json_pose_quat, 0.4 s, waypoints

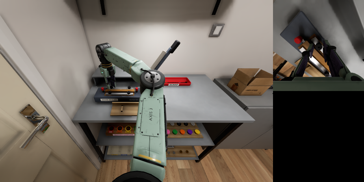R 829 189 93, 0 0 -100, 78 -63 0, 29. Base. Head 0 38. Camera 242 1 509, 78 1 -62, 1 -100 0
{"arm": {"position": [0.829, 0.189, 0.093], "rotation": [0.000, -0.902, -0.432, 0.001], "gripper": 0.029}, "base": [0.000, 0.000, 0.000], "head": [0.008, 0.671]}

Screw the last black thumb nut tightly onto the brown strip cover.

{"arm": {"rotation": [0.000, -0.619, -0.786, -0.002]}}
